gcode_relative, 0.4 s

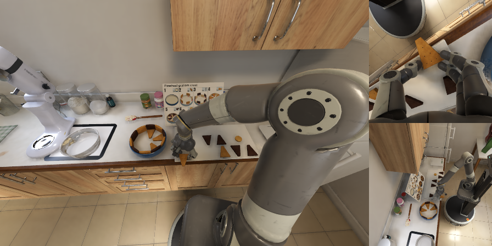R 376 238 36, 0 0 -100, 39 92 0, 37, tips 0 -32 176, 30 30 178, 0 28 178, -30 111 167. Base. Head 11 47. Camera 18 172 694, 67 13 -73, 18 -98 0

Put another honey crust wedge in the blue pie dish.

G91 G1 X-0.7 Y0.1 Z6.7 A0.0 B0.0 C0.3 S39.0
M100 (thumb) 0.0 -4.0 0.6
M100 (index) 0.0 3.8 0.5
M100 (middle) 0.0 3.2 0.6
